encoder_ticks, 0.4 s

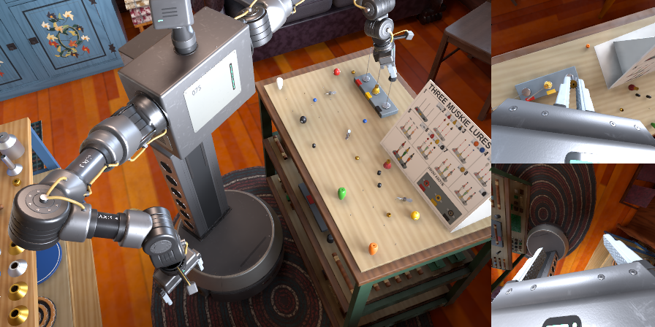R joints -40 122 21 131 -56 3 149, 365 -430 241, 0 0 -100, 0 -100 0, 110. L joints 102 93 -107 109 -68 -18 -49, 403 632 214, 34 18 -92, 47 -88 0, 13. Torso joints 804. Base. Camera 857 -604 1355, -44 41 -80, 76 64 -9
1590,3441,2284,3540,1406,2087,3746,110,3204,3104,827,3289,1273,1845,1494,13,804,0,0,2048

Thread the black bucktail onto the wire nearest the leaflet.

1589,3442,2284,3539,1407,2088,3746,110,3075,3064,730,3237,1510,1812,1452,0,804,0,0,2048
